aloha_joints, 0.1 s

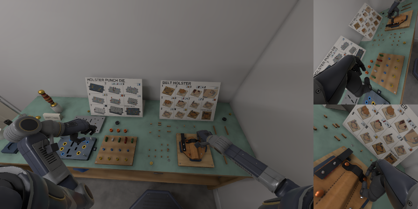R joints 78 50 -120 89 22 -34 40, 457 -258 34, 0 0 -100, 99 14 0, 9, tips 17 30 107, 18 63 108, 6 44 68, -10 41 60, -22 40 54. L joints 63 19 -16 109 48 -115 -60, 359 355 233, 0 0 -100, -78 63 0, 10, tips 17 -29 107, 18 -65 108, 6 -44 74, -10 -40 66, -22 -39 59. Torso joints 730. Base. Head 3 48. Camera 111 4 769, 67 3 -74, 5 -100 0
[1.097, 0.338, -0.283, 1.909, 0.836, -2.007, -1.049, 0.11, 0.017, -0.029, 0.107, 0.018, -0.065, 0.108, 0.006, -0.044, 0.074, -0.010, -0.040, 0.066, -0.022, -0.039, 0.059, 1.366, 0.881, -2.090, 1.555, 0.386, -0.601, 0.690, 0.09, 0.017, 0.030, 0.107, 0.018, 0.063, 0.108, 0.006, 0.044, 0.068, -0.010, 0.041, 0.060, -0.022, 0.040, 0.054, 0.730, 0.000, 0.000, 0.000, 0.052, 0.838]

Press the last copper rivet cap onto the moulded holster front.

[1.097, 0.338, -0.283, 1.909, 0.836, -2.007, -1.049, 0.11, 0.017, -0.029, 0.107, 0.018, -0.065, 0.108, 0.006, -0.044, 0.074, -0.010, -0.040, 0.065, -0.021, -0.039, 0.059, 1.368, 0.902, -2.081, 1.590, 0.404, -0.626, 0.689, 0.10, 0.017, 0.029, 0.107, 0.018, 0.065, 0.108, 0.006, 0.044, 0.073, -0.010, 0.041, 0.062, -0.021, 0.039, 0.058, 0.730, 0.000, 0.000, 0.000, 0.054, 0.838]
